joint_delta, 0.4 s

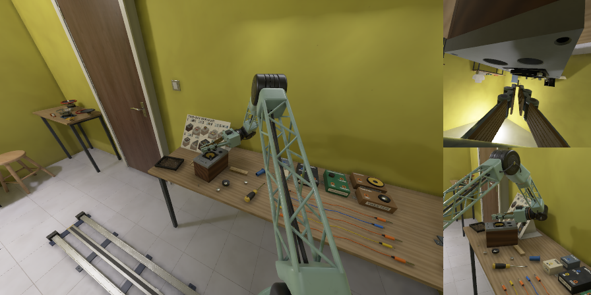R joints 25 59 83 64 96 35, 853 -47 193, 0 98 -19, -100 0 1, 7. Torso joints 31. Base. Head -24 32. Camera 62 174 722, 77 -34 -54, -40 -92 0

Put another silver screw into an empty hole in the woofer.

R505516492499518495493 B500500500
